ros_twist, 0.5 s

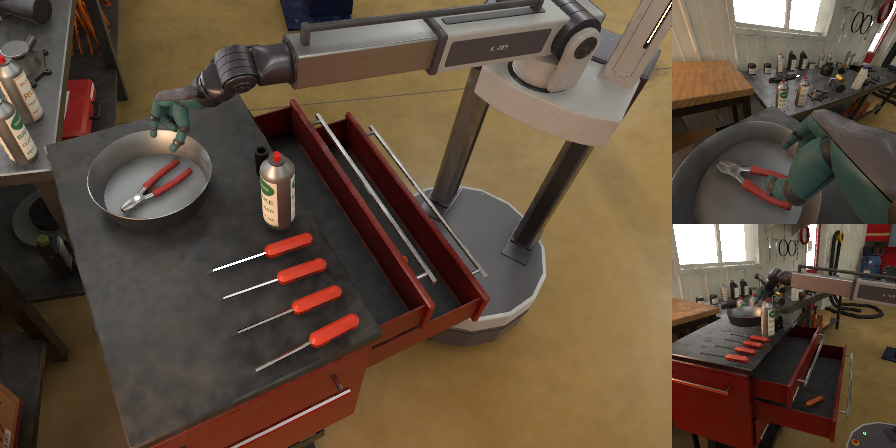R 772 -559 1100, 51 -5 -86, -10 -99 0, 23, tips 15 18 122, 15 77 123, 6 36 87, -8 32 79, -18 33 71. Camera 1279 128 1902, -53 -28 -80, -54 84 6

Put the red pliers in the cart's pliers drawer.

twist: {linear: {x: 0.038, y: -0.002, z: -0.120}, angular: {x: 0.00, y: 0.00, z: 0.01}}
gripper: {position: 0.038}
thumb: {thumb_x: 0.000, thumb_y: -0.017, thumb_z: 0.000}
index: {index_x: 0.000, index_y: 0.019, index_z: 0.000}
middle: {middle_x: 0.000, middle_y: 0.000, middle_z: 0.000}
ring: {ring_x: 0.000, ring_y: 0.000, ring_z: 0.000}
little: {little_x: 0.000, little_y: 0.000, little_z: 0.000}
